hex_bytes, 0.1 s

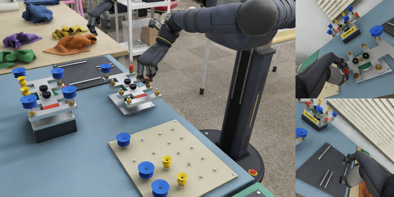R -214 364 1188, 1 100 0, -87 0 -49, 37, tips 15 21 124, 24 72 125, 6 73 125, -10 40 66, -21 39 59. L 3 434 848, 0 100 0, 79 0 62, 8, tips 14 -34 124, 24 -57 125, 6 -57 125, -10 -43 56, -22 -41 51. Base. Camera 547, 0 52 85, 100 -1 0

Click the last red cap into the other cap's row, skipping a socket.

8008008008008008009DF80080080080080080080080080080080080080080080083F83980E801802821FFF800800800800800800800800800800800800800800800800800800
